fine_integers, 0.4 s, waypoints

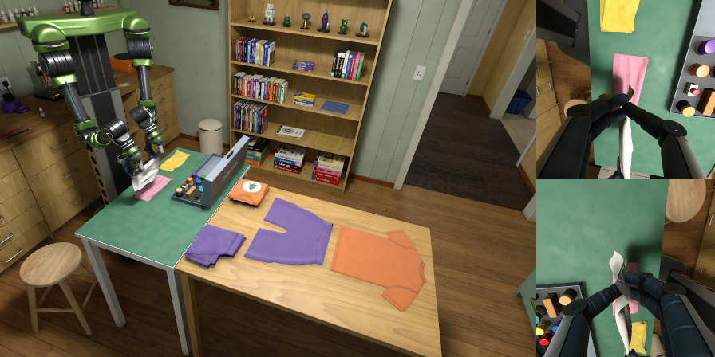R 563 -205 983, -10 -3 -99, -91 -39 11, 0, tips 0 -6 142, 12 7 144, -12 6 144. L 504 -49 983, -10 -3 -99, 94 33 -10, 0, tips 0 4 141, 12 -6 144, -12 -7 144. Base. Camera 1812 -806 1895, -48 65 -58, 77 63 6
56295,-20512,98309,25535,-16815,-1031,0,0,-602,14192,1152,695,14432,-1151,642,14399,50410,-4887,98343,-17801,-25126,1307,0,0,390,14100,1151,-564,14365,-1152,-672,14402,0,0,0

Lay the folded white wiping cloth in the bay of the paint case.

56306,-20516,98305,25582,-16844,-982,0,0,1141,13193,1152,-758,13731,-1152,-714,13735,50417,-4892,98351,-17807,-25126,1311,0,0,-1122,13244,1151,656,13747,-1152,675,13763,-1831,11391,23
